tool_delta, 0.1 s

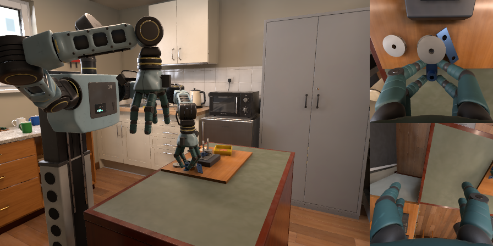R -87 109 612, 0 100 0, 27 0 96, 112, tips 19 -66 131, 19 66 131, -19 66 131, -19 -66 131. L 7 344 960, -1 100 0, 87 0 -50, 16, tips 19 17 130, 19 -16 131, -19 -15 130, -19 18 130. Base. Camera 1253, 0 18 98, 100 1 0

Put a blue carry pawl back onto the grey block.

R500500500 L500500496500500500485t500488495i500520491m500519491r500481492 B500500500
